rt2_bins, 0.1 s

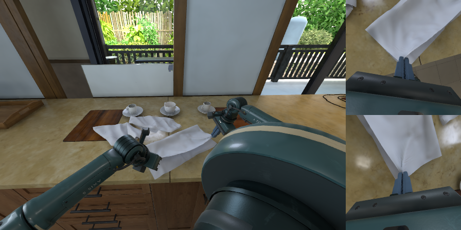R 281 -589 61, 30 2 -95, 83 -49 25, 2. L 380 -260 64, 15 -45 -88, -95 -32 1, 2. Head -47 34. Camera 89 -65 527, 56 -61 -55, -73 -68 0

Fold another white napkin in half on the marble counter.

0 127 128 126 128 128 128 255 126 129 126 128 128 128 255 128 128
